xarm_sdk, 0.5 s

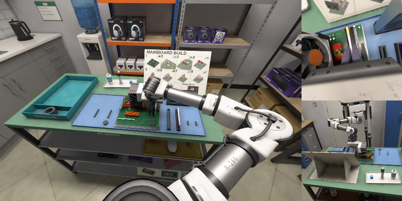R 748 -128 53, 49 -13 -86, -29 -96 -2, 6. Base. Head -11 43. Camera 251 -16 540, 72 -14 -68, -20 -98 0
arm.set_servo_cartesian([748.0, -127.7, 52.5, -178.4, -30.4, -17.5])
arm.set_gripper_position(45)
base.move(0.0, 0.0, 0.0)
head.move(-11.3, 42.8)

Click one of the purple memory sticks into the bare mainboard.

arm.set_gripper_position(161)
